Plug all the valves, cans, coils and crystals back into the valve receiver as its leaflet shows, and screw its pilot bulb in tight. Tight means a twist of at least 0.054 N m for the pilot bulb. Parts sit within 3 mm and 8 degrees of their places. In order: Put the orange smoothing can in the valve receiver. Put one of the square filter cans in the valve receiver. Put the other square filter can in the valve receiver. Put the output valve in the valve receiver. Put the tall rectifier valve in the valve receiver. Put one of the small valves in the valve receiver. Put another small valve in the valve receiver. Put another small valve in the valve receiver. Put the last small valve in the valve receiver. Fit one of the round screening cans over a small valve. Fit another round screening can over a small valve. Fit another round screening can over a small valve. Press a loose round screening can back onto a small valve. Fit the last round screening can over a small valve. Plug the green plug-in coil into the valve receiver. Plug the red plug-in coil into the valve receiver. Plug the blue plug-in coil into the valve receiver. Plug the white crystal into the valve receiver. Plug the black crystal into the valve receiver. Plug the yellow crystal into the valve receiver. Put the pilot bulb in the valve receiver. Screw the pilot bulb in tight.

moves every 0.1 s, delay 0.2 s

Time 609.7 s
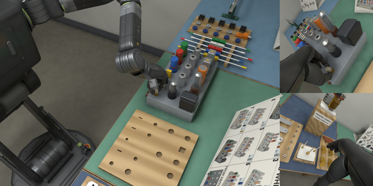C550 R419641276500600500572500431096t515488623i521606624m504606625r487607622l472604602e326615281 L515686407500600500418500442003t515467624i516441625m506456574r490460565l479460559e488613468

Lm500500497r500500497
Lm500500497r500500497l501499498
Lm500500497l500500498
Lm500500497r500500497l500500498
hold
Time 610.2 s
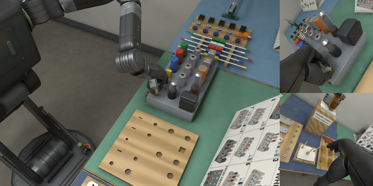C550 R419641276500600500572500431096t515488623i521606624m504606625r487607622l472604602e326615281 L515686407500600500418500442002t515466624i516441625m507456568r490460560l479460555e488613468

Lm500500497r500499497l500499498
hold
Lm500500497r500499498l500499498
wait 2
L500499501500503500500m500499499r499499499l500499499
L500499501500506500500
L500499501500507500500
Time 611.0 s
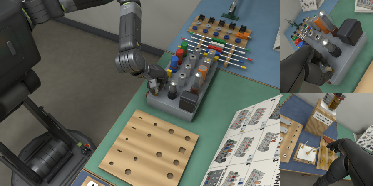C550 R419641276500600500572500431096t515488623i521606624m504606625r487607622l472604602e326615281 L515686407500600500418500443003t515466624i516441625m507456563r490459557l478459552e488613468

L500498500500507500500r500498499
L500498500500507500500
L500499500500507500500
hold
hold
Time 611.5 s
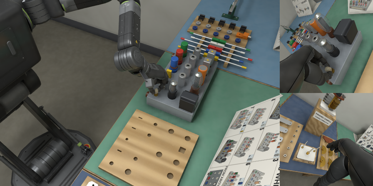C550 R419641276500600500572500431096t515488623i521606624m504606625r487607622l472604602e326615281 L515686407500600500412500453003t516466624i516441625m507455563r490457556l478458551e487613471

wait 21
Lt501487496i502511496
Lt501482494i503517494
Lt501481493i503518493
hold
hold
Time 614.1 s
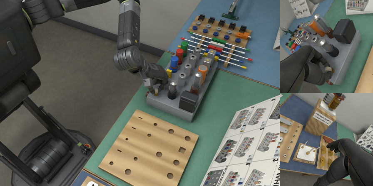C550 R419641276500600500572500431096t515488623i521606624m504606625r487607622l472604602e326615281 L515686407500600500411500454002t515465624i517441625m507455563r490457556l478458551e487613471

hold
L500499501500502500500
L500499501500505500500
L500499501499506500500
L500499500499506500500
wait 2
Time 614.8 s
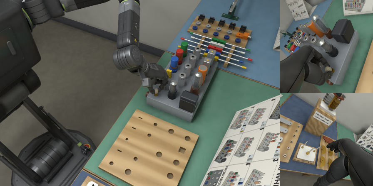C550 R419641276500600500572500431096t515488623i521606624m504606625r487607622l472604602e326615281 L515686407500600500409500459002t515465624i516441625m507455563r490457556l478458551e487613473

hold
hold
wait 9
L500499501500502500500e499496500
hold
L500498500500503500500
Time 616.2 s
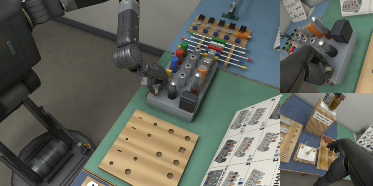C550 R419641276500600500572500431096t515488623i521606624m504606625r487607622l472604602e326615281 L515686407500600499408500462002t515465624i516441625m507455563r490457556l478458551e487613473

L500498500500503500500
hold
hold
hold
hold
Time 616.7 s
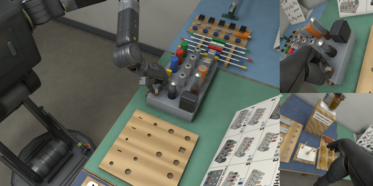C550 R419641276500600500572500431096t515488623i521606624m504606625r487607622l472604602e326616281 L515685407500600500406500465003t515466624i516441625m507455563r490457556l478458551e486612474

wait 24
Lt501486495i502514495
Lt500495499i500505499
Lt500501500i500499500
Lt500501500i500499500
Lt500502500i500498500
Lt500502500i500498500
Lt500503500i500497500
Lm500500502r500501501l500501501
Lt500502500i500498500r500501502l500500503
Li499498500m500501507r500502506l500501504
Lt500501500m500501504r500501504l501503504
Lm500501507r500502507l501502505
